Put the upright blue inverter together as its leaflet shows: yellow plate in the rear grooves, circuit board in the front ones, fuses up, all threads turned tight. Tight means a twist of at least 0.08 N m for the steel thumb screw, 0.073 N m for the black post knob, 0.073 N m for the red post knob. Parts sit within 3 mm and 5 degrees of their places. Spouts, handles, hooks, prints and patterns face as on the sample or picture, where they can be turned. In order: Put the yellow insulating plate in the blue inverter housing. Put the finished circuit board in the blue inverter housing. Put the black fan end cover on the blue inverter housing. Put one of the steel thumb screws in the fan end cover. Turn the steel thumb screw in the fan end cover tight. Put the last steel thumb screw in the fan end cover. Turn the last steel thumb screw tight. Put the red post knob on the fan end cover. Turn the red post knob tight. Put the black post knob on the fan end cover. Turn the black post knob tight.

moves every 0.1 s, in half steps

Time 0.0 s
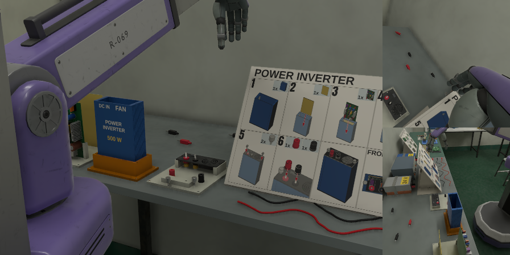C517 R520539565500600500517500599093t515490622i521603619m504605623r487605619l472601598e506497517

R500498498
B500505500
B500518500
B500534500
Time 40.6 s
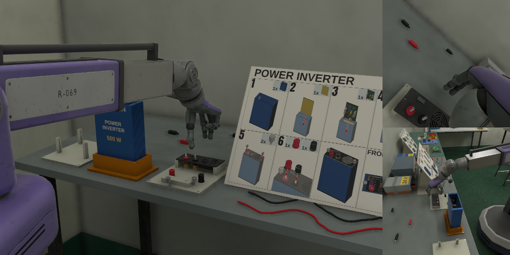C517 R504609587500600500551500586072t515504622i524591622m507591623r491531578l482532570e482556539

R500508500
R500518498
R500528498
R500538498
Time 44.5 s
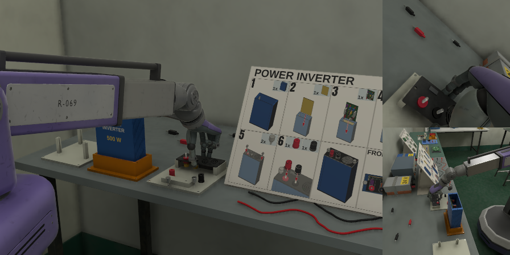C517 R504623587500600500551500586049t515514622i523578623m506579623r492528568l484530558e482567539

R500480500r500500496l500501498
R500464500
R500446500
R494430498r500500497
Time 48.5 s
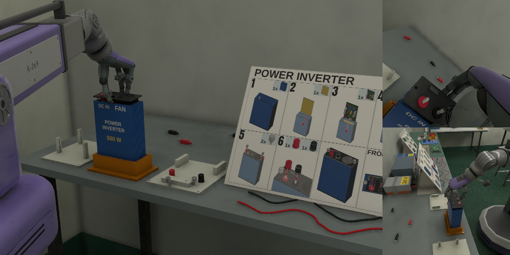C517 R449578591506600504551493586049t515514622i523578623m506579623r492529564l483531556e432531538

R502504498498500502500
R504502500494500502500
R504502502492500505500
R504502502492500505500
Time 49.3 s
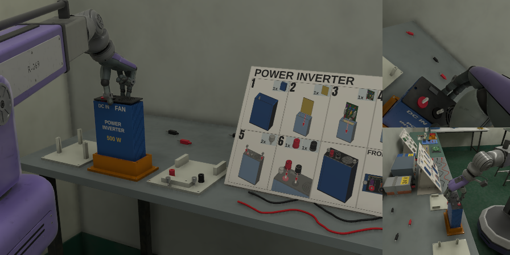C517 R450580591503600499551500586049t515514622i523578623m506578623r492529564l483531556e434531541

hold
hold
Rt500511498i500493500m500493499
Rt500503500i500498500m500498500r500500499
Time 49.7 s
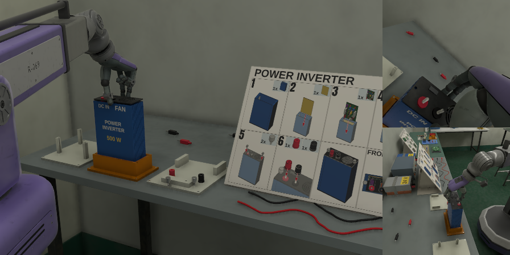C517 R450580591503600499551500586050t515514622i524578623m506579623r492529564l483531556e434531541

Rt500499500i500501500m500501500r500500499l501500500
Rr499500500l500500499
Rt500499500i500501500m500501500r499500500l499500500
Ri500501500m500501500r500500499l500500501
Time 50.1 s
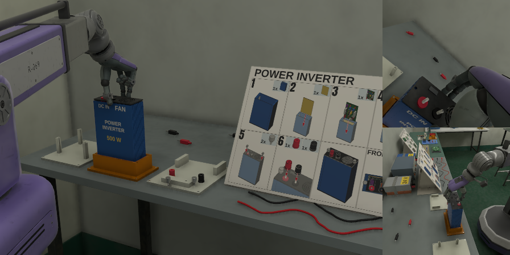C517 R450580591503600499551499586053t515511622i524580623m506580623r492529565l483531556e434531541

Rt500497500i500503500m500503500r501500500
Rt500493499i500507500m500507500r500500503l500500502
Rt500494499i500508500m500507500r500499506l500500505
Rt500498500m500505500r499501509l500500507
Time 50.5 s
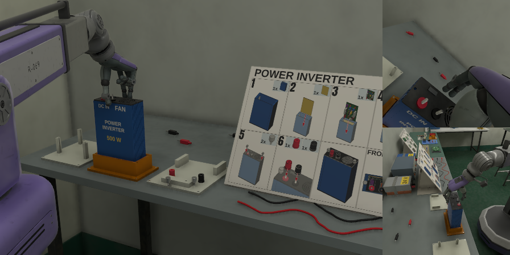C517 R450580591503600499551499586067t515505622i524588623m506587623r492528569l483531559e434531541

Ri500502500r499502508l500500510
Rr499503507l499501509
Rr500501503
Rr500501502
Rl500501502
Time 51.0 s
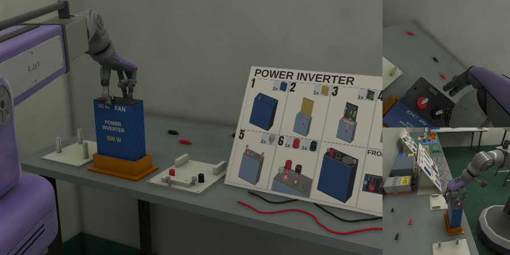C517 R450580591503600499551499586067t515506622i524588623m506588623r491531578l482532570e434531541

hold
hold
R500498496499498508500
R499500492499496514500
hold
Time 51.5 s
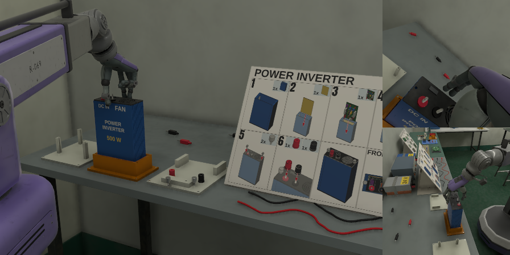C517 R449580591497600498549503587067t515506622i524588623m506588623r491532578l482532570e436530541

R500498496500498504500
R500498498
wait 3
Rt500502500i500497500m500498500
Rt500506500i500494500m500495500
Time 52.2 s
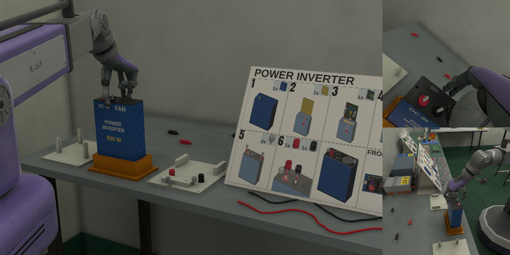C517 R449580591497600498549503587064t515507622i524586623m506587623r491532578l482532570e437530541

Rm500495500
Ri500495500m500495500
Ri500495500m500495500
Rt500501500i500499500
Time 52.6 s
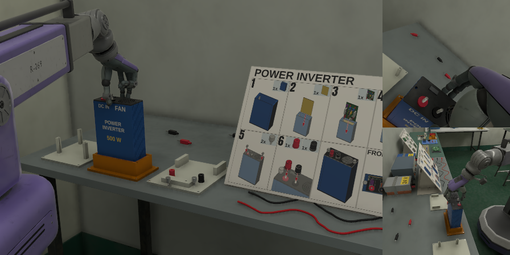C517 R449580591497600498549503587054t515512622i524581623m506581623r491532578l482532570e437530541

Rt500502500m500501500
Rt500504500
Rt500501499i500498500m500498499
Rt501505499i500495500m500494499r500499497l501499499
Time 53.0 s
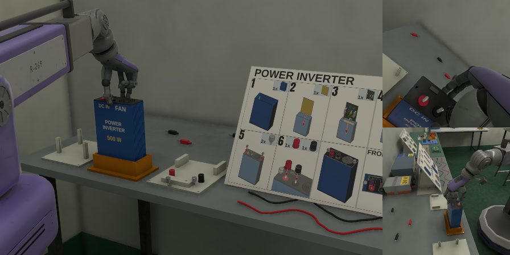C517 R449580591497600498549503587053t515515622i524583623m506582623r491532578l482532570e437530541

Rt501507499i500493500m500493499r500499496l501499496
Rr500499496l502499496
Rt500507499r500499496l502500496
Ri499495500r500499496l501500496
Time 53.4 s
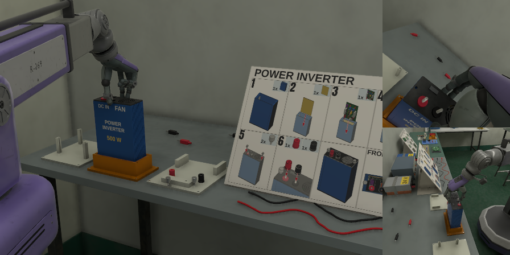C517 R449580591497600498549503587050t515515622i524581623m507581623r491530574l483531565e437530541

Rr500499496l501499496
Rr500499496l501499496
Rt500504500i500497500m500497500r500500499l500500499
Rt501500500i501500500m501500500r500501502l500501502
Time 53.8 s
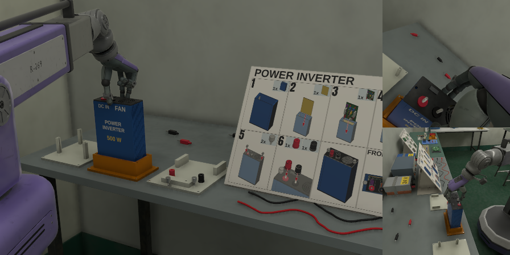C517 R449580591497600498549503587051t515515622i524581623m507581623r492529571l483531561e437530541

Rt500499500i500501500m500501500l500500502
Ri500501500l500500502
Rt500499500m500501500
Rt500498500i500501500m500501500
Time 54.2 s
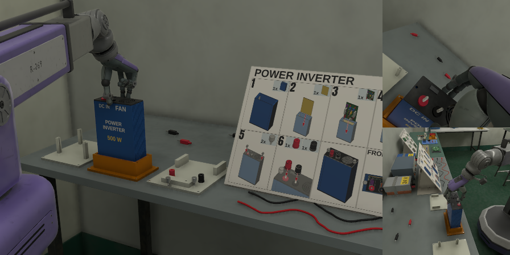C517 R449580591497600498549503587055t515514622i524584623m507584623r492530573l483531563e437530541

Rt500495500i500505500m500504500l500501501
Rt500494500i500506500m500506500r500500502l500500502
Rt500495500r500501503l499500502
Ri500501500m500502500r500501503l499500502
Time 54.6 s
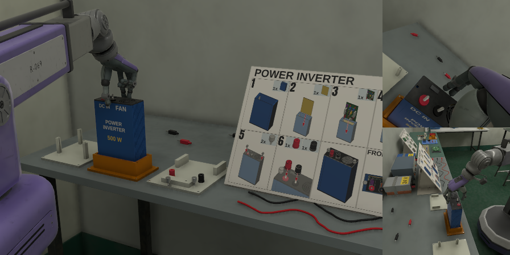C517 R449580591497600498549503587067t515508622i524590623m507589623r492531576l483531565e437530541

Rr500501502l499501506
Rt500499500i500499500r500500502
Rl500501504
hold
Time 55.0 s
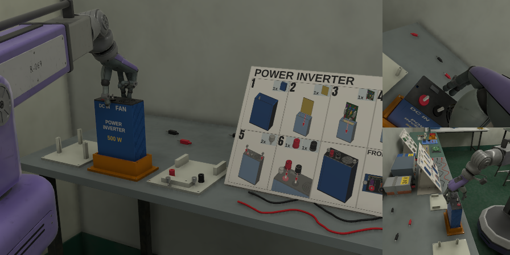C517 R449580591497600498549503587067t515507622i524589623m507589623r492531578l482532570e437530541

hold
R502488498
R502474498
R500454498
R500442498
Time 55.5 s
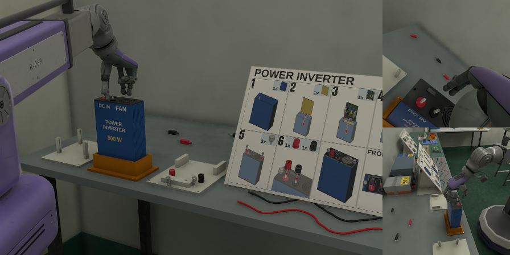C517 R449575591497600498549503587067t515506622i524589623m507589623r492531578l482532570e437527541

R500446500
R502464498
R502482498
hold
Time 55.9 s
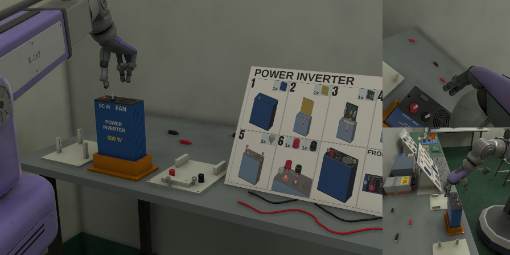C517 R449568591497600498549503587067t515506622i524589623m507589623r492531578l482532570e437520541

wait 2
Ri499501500m499499500
Rt500496500i498505499m499489499
Rt500490501i495509498m498469490
Rt500486500i494512496m499458476
